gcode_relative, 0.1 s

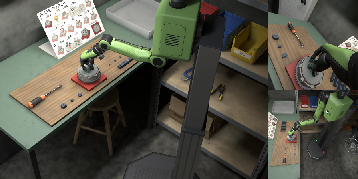R 512 -166 971, 0 -4 -100, 100 2 0, 0, tips 5 37 125, 25 59 125, 7 45 75, -10 41 67. Base. Camera -66 1321 2317, 15 -71 -69, -97 -24 4

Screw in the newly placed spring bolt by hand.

G91 G1 X0.0 Y0.0 Z0.0 A0.0 B0.0 C0.0 S4.7
M100 (thumb) -1.1 -0.4 -0.1
